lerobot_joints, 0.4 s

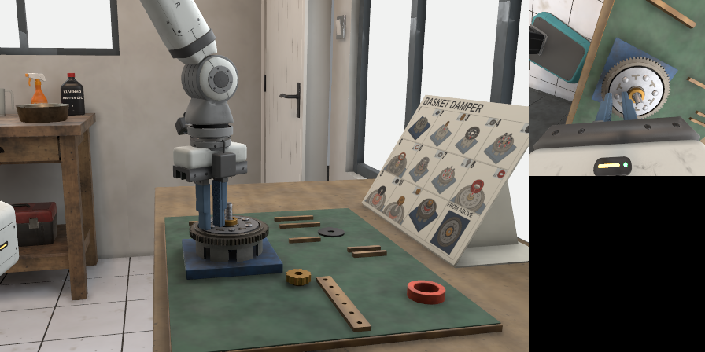R joints -30 31 119 0 31 -100, 454 231 910, 0 0 -100, 77 64 0, 17. Torso joints 539. Base. Camera 522 -593 1155, 2 98 -21, 100 -2 0
{"j1.pos": -30.4, "j2.pos": 30.9, "j3.pos": 118.7, "j4.pos": 0.1, "j5.pos": 30.5, "j6.pos": -99.7, "grip.pos": 15, "t1.pos": 539.4, "forward.pos": 0.0, "left.pos": 0.0, "turn_left.pos": 0.0}

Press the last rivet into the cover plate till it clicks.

{"j1.pos": -30.3, "j2.pos": 30.5, "j3.pos": 118.7, "j4.pos": 0.2, "j5.pos": 31.0, "j6.pos": -99.8, "grip.pos": 23, "t1.pos": 539.4, "forward.pos": 0.1, "left.pos": 0.0, "turn_left.pos": 0.0}
